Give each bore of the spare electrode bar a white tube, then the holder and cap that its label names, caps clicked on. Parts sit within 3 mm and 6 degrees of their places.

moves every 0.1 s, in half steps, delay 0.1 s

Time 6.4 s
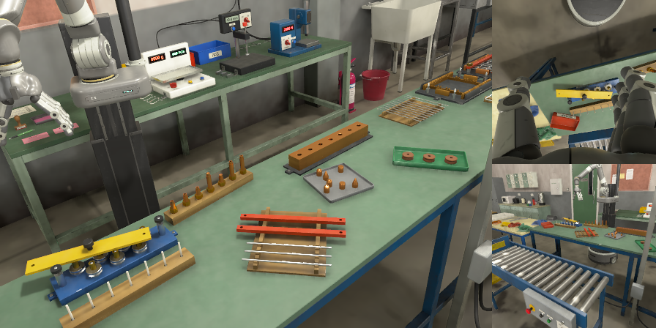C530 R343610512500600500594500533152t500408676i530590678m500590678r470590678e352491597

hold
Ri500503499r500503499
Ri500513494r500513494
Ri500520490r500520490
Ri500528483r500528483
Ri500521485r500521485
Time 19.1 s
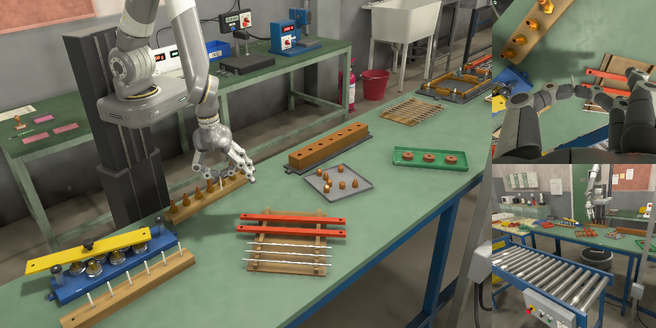C530 R474657511506600500600494499000t500486657i530597676m500510659r470597676e446500547

R572504581
R572504581
R571506579
R573506578
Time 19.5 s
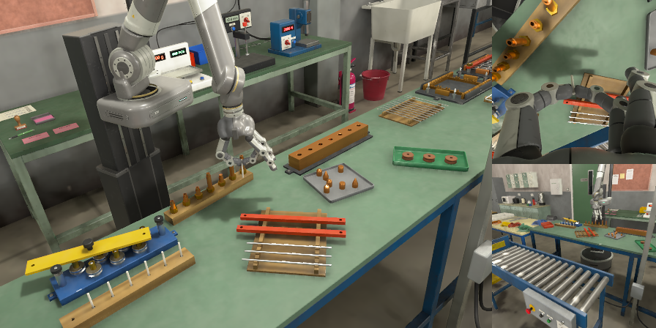C530 R490659529506600500600494499000t500486657i530597676m500510659r470597676e454501560

R574506580
R572506581
R572506581
R571508579e529522563
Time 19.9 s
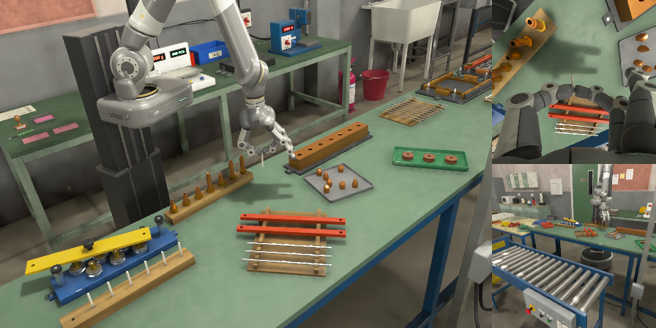C530 R505660545506600500600494499000t500486657i530597676m500510659r470597676e462504572

R571508579e529526566
R572508581e526528558
R573510578e525530554
R571510577499500498500e524532552
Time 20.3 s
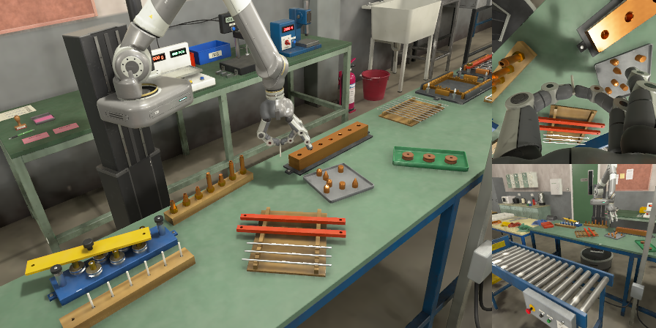C530 R521662563505600500600495499000t500486657i530597676m500510659r470597676e468510587

R569510576e523534548
R562512571e521534542
R545512551e517528530
R528510531502500499500e511520519
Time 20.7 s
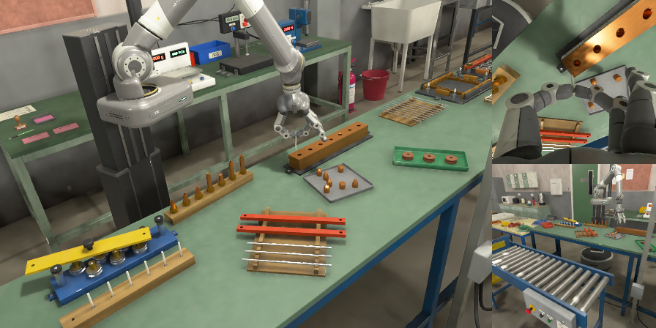C530 R538665581505600499600495499000t500486657i530597676m500510659r470597676e473518598

R515504514
hold
hold
hold
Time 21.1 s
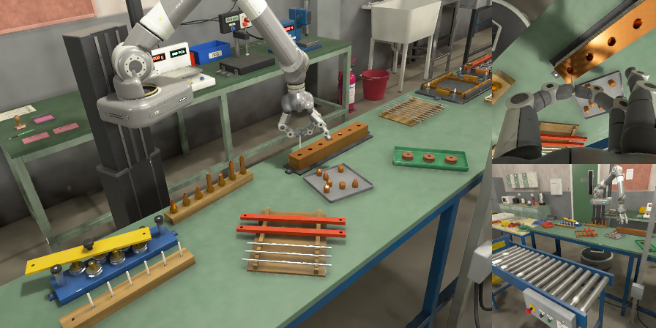C530 R541666584506600499600494499000t500486657i530597676m500510659r470597676e475521601

hold
R497514500
R496530501502500499500
R496542501
